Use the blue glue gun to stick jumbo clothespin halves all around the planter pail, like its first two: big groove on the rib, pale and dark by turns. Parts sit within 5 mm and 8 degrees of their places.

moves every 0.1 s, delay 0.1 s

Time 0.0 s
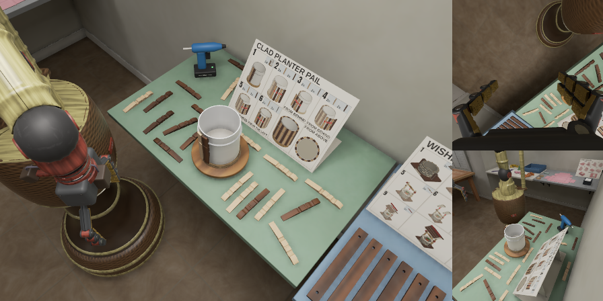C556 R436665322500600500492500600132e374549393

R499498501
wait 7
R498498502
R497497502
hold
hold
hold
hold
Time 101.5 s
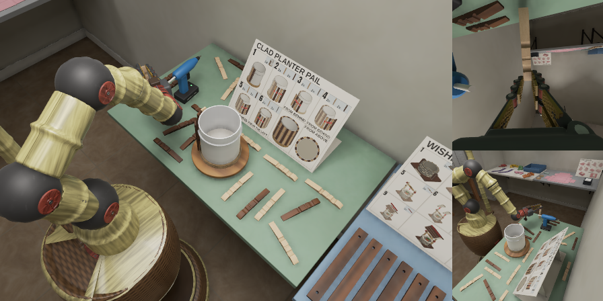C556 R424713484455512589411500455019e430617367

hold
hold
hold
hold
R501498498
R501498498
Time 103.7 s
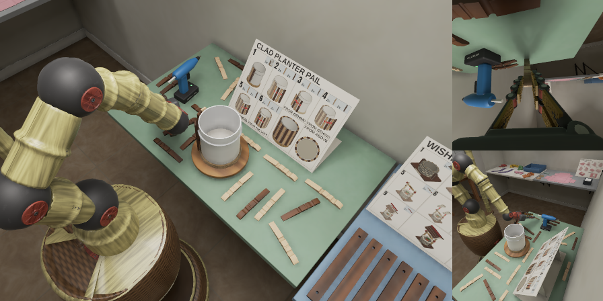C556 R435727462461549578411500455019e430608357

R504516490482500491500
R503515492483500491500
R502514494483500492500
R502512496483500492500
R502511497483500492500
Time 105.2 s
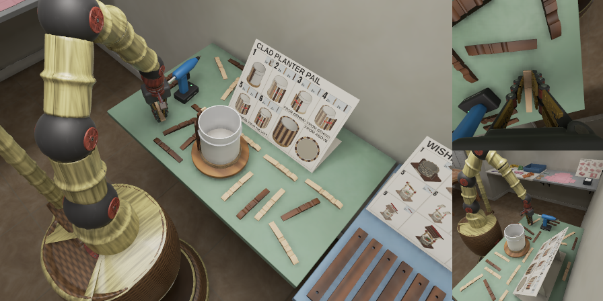C556 R437745458494599513411500455019e428592387

hold
hold
hold
hold
R500494499
R500489500
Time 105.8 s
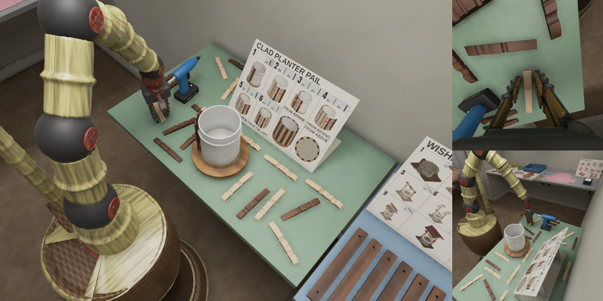C556 R437745458494599513411500455032e428592387

R498485505499500499503
R494485512498500499500
R488489523496500498500
R484495531495500498500
R482499536495500497500
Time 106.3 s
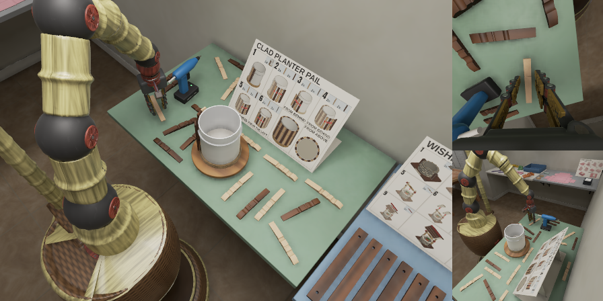C556 R433739465496600509411500455035e426592388

R482500535495500498500
R484501530496500498500
R488504524497500498500
R492508514
R496512506
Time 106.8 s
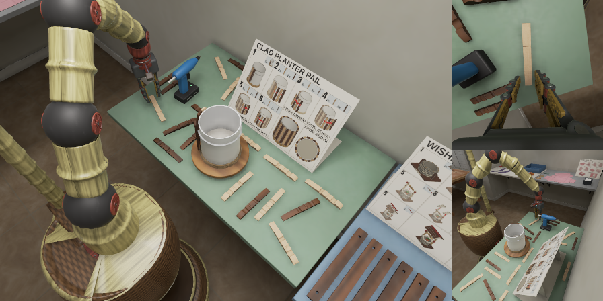C556 R426741480500600500411500455035e421600402

R499510501
R500506499500500500500
hold
R500500499
hold
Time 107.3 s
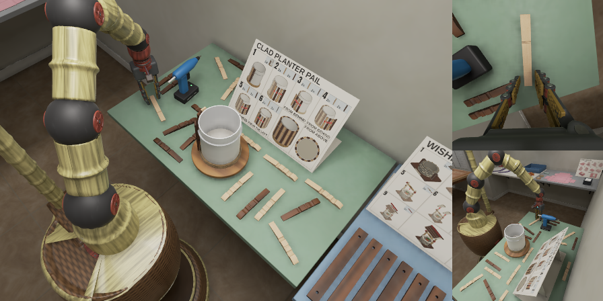C556 R425746482500600500411500455035e420603406

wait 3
R500499499
hold
R500500498
hold
R500499499
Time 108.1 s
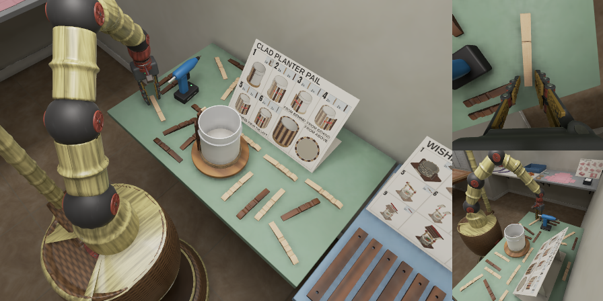C556 R425746482500600500411500455035e421604407

R500498499
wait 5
R500492499
R501485499500499500540
R503475502496498498540
R507469505490496495540
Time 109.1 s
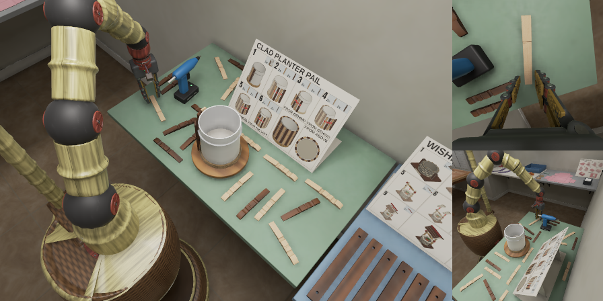C556 R425743482500600499411500454035e420602405

R513468513481491489540
R519472519473487483540
R522475523470485478540
R523476523470484475538
R524475522471484473500
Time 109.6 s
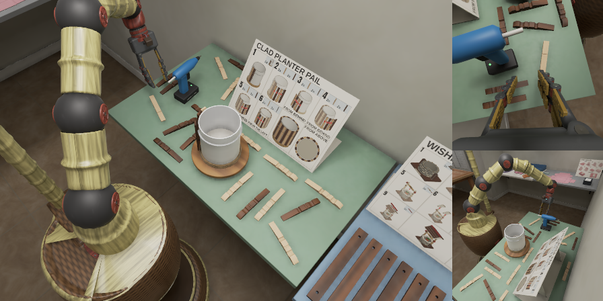C556 R434728491529589463422500438054e416615420

R524475521472484472500
R519480517478487476500
R512486511486491482500
R506490504493495489500
hold
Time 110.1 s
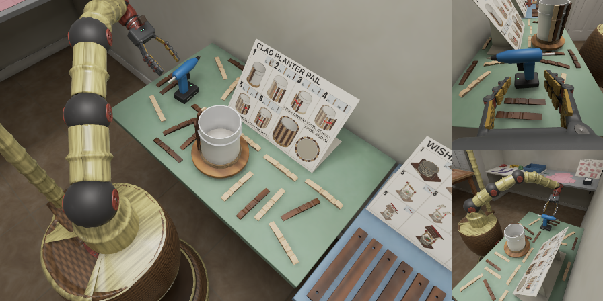C556 R443719501566553446437499422080e407644439

hold
hold
R504502496
R509504493500499500500
R516508487500498500500
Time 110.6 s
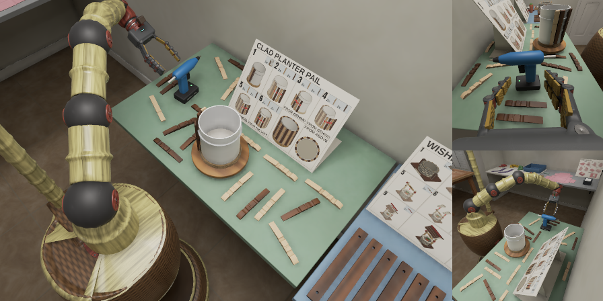C556 R444720500568550446438500422080e406646439

R521511483500498500500
R523515480
R523516480
R522514482
R518511485
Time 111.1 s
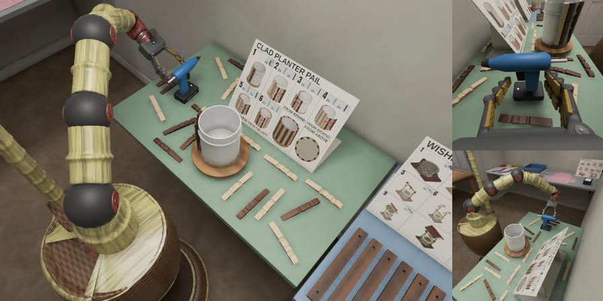C556 R455727492569550447439500420080e411640437

R512507489
R507503493
hold
hold
R500499498500499500482
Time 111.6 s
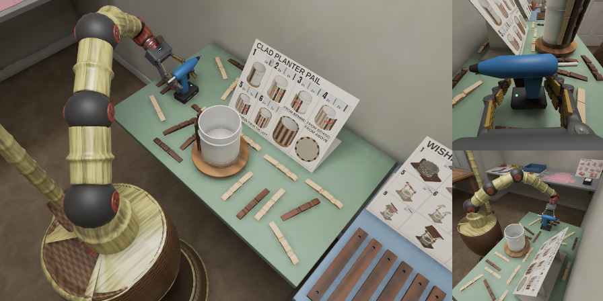C556 R460731488569550448439500420080e414638436

R500499498
R500498498500500500500
hold
R500498499
hold
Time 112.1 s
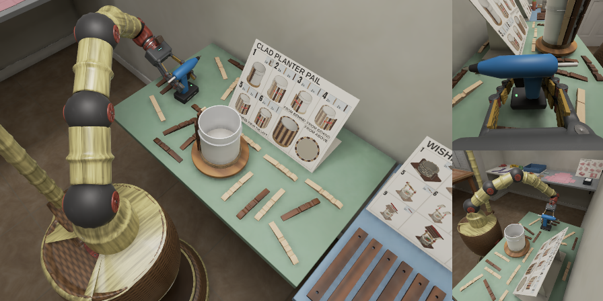C556 R460731488569550448440500420063e414638436

hold
R500498498500500500491
hold
hold
hold
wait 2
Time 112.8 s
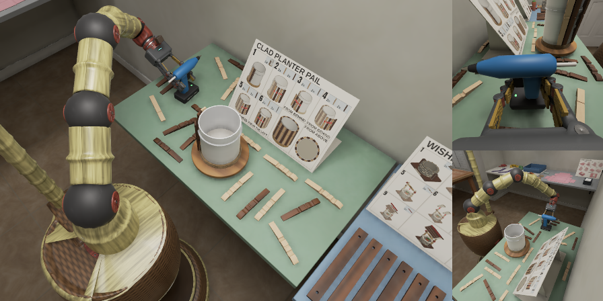C556 R460731488569550447440500420054e414638436

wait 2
R500494499
R500490498
R498483492500503500500
R495480483500507500500
R492481470499512501500
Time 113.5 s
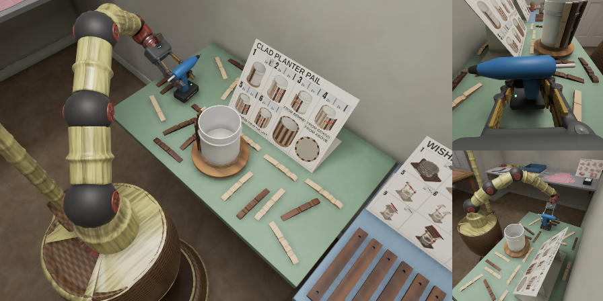C556 R460728487568550446439499421054e414636435

R489484459498516502500
R487487452498520503500
R485488450498521503500
R485488450497522503500
R485488450497522503500
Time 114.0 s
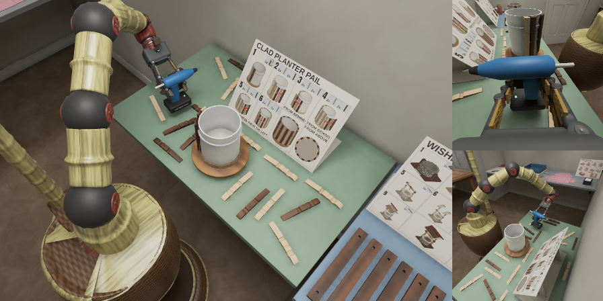C556 R453721465546551427417494444054e418627429

R485489450498522503500
R484488449498522504500
R485488449499522504500
R485488450499522504500
R485489453499521504500
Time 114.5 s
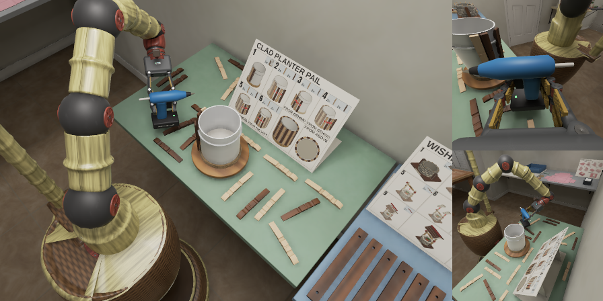C556 R446716441515550415404488476054e426615419

R486490456499520504500
R490491466499515502500
R493493478500510501500
R496496490500505501500
hold
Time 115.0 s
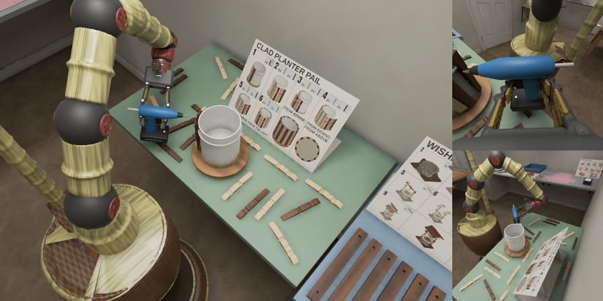C556 R440713422488550414401483505054e432605407

hold
hold
hold
R504498496
R508498495
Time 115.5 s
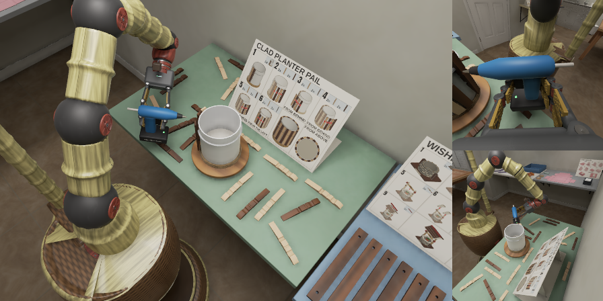C556 R439713422486549414402483506054e433605407

R513498494
R516498494
R514499494
R510499495
R505498497
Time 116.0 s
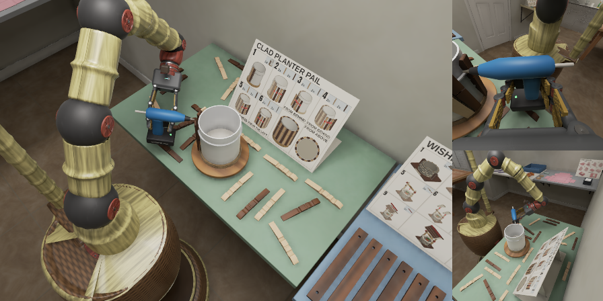C556 R446713419485549414402483507054e436605406

hold
R500498499
R500498499500500500494
hold
hold
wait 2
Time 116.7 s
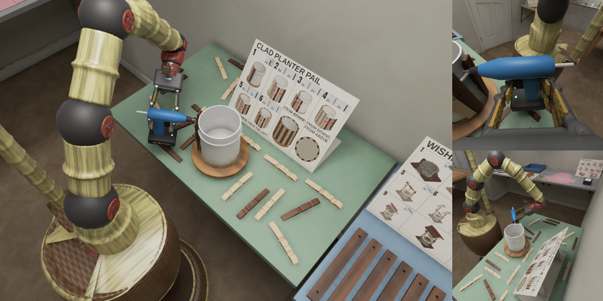C556 R447713419486549414402483507053e436605406

hold
R500499499
R500501499
R500505499
R500507498
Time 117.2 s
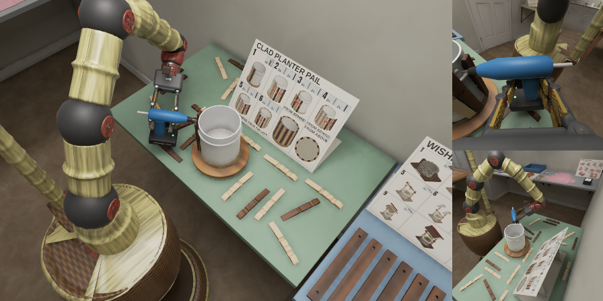C556 R447713419486549414402483507048e436606406

R500509498
R500509499
R500509499
R500508499
R500506499500500500505
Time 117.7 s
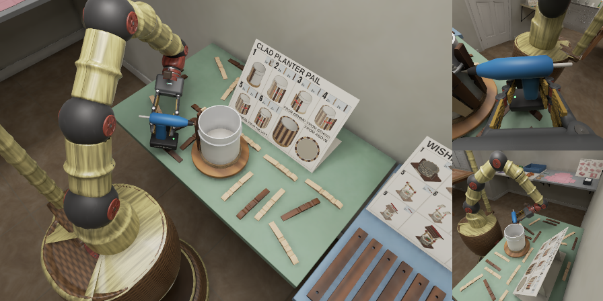C556 R447718419486549414402483507048e437608409

R500502499
hold
hold
hold
hold
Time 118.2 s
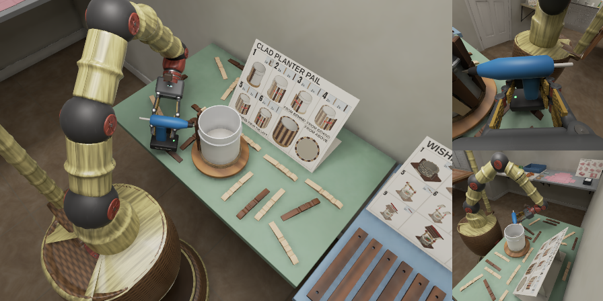C556 R447721419486549414402483507054e438610410

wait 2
R496495499
R492492500
R489490507501497500500
R490490517501493499500
R498494534500486497500
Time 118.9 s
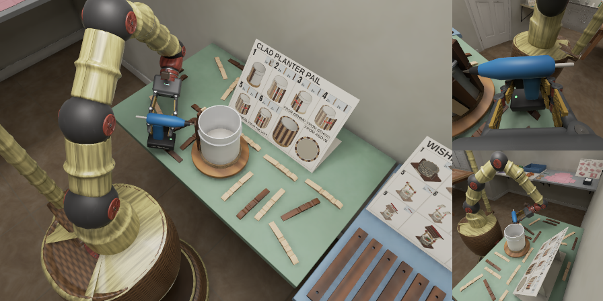C556 R444719420487549414402483505054e435609409

R508500548500480496500
R514505559500476496500
R517506562501474496500
R517507561502473496500
R518506561503473496500
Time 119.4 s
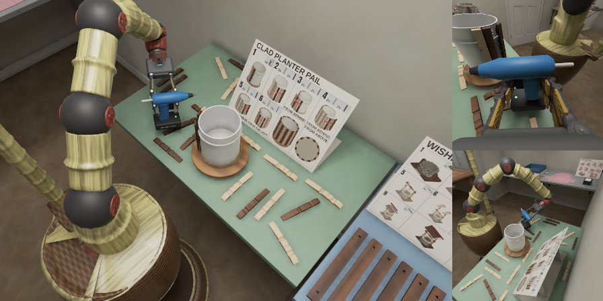C556 R448720446521549415405489471054e425620422

R518507562503473496500
R518507563503474496500
R516508557503476496500
R514509548504479497500
R509511531503485498500
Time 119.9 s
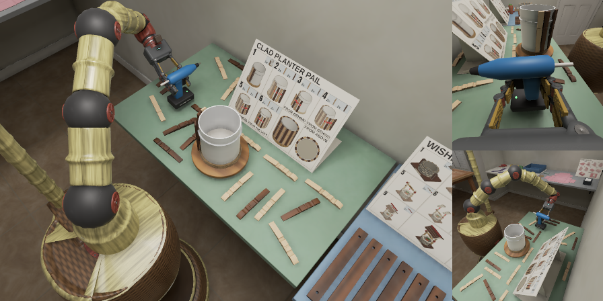C556 R456724476555550433425496435054e417634433

R506512516502491499500
R503511505
R501507500501498500526
R501504498500499500500
hold
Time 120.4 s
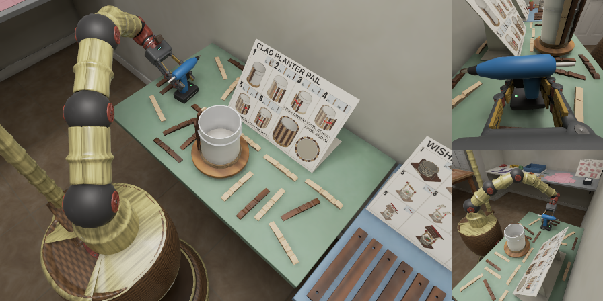C556 R459731488568550446438500422054e414639436

hold
hold
hold
hold
hold
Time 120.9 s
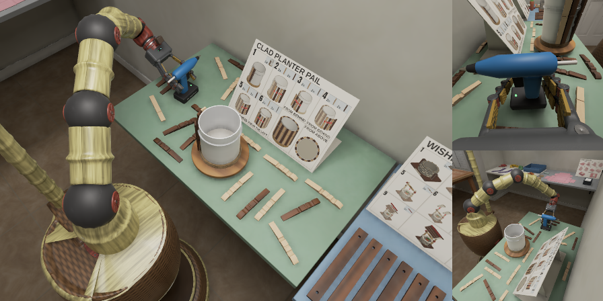C556 R460731488568550446438500422074e414640436

hold
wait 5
R496495501
R492492504
R485488510
R479486515
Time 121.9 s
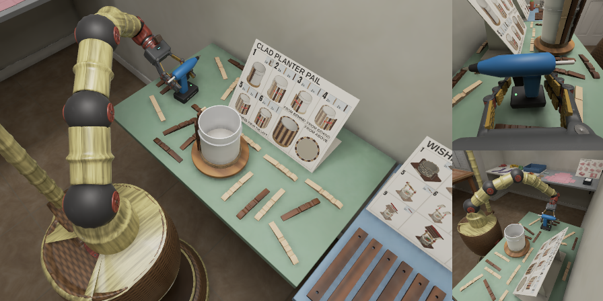C556 R458730489568550446438500422080e413640436

R473481519
R470480518502501502460
R469484510507505508460
R470492499514509515460
R473501486521513521500
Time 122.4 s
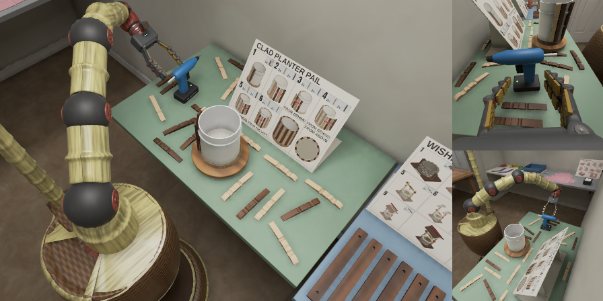C556 R444723498564555446436500423080e408642438

R475508477526515526500
R476511474529516527460
R477512475530516525463
R478514476529516522500
R481518480525514518500
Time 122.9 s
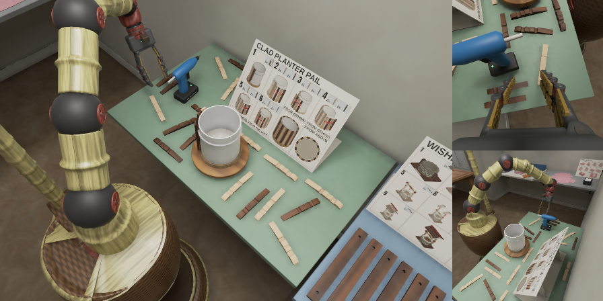C556 R432727490528590466421502439061e416612417

R487521484520510513500
R493519490511506508500
R498513495
R500507498501501501500
hold
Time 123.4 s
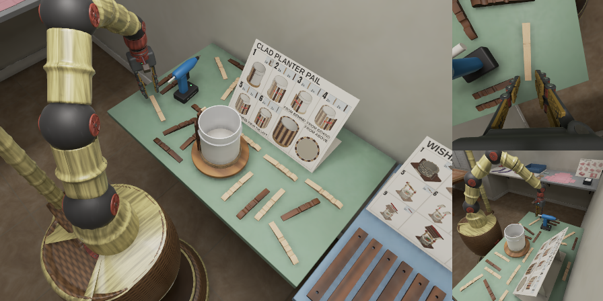C556 R425737482502600496411500455036e419602403

hold
hold
R500502498500500500496
R500507498
R500511498
